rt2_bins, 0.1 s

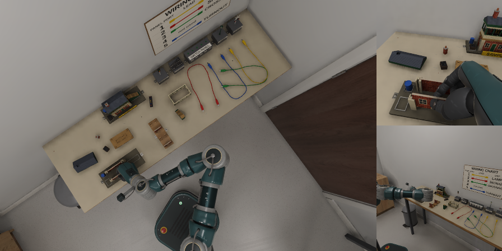R 496 -182 69, 31 45 -84, 85 -52 4, 0, tips 16 40 124, 16 54 125, 7 45 62, -10 43 56, -22 42 51. Base. Camera 275 -451 1277, 6 -9 -99, -84 -54 0

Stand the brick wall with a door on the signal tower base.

0 129 128 126 128 128 128 255 128 128 128 128 128 128 128 128 128 128 128 128 128 128 128 128 128 128
